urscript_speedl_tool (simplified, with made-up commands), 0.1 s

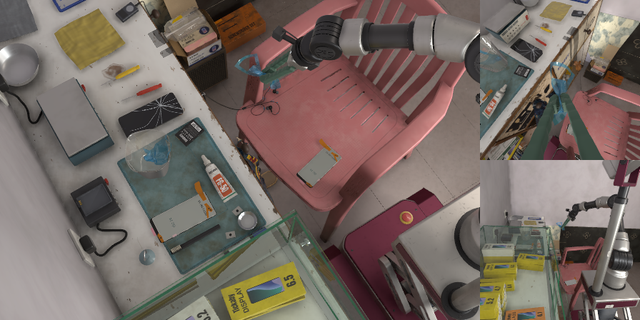R 39 1395 743, -49 86 12, 26 2 97, 1. Camera 2442, -2 94 35, 100 2 0

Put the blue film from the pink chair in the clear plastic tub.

speedl(in_tool([0.164, -0.166, -0.016, 0.08, 0.09, -0.07]), a=5)
rq_move(255)
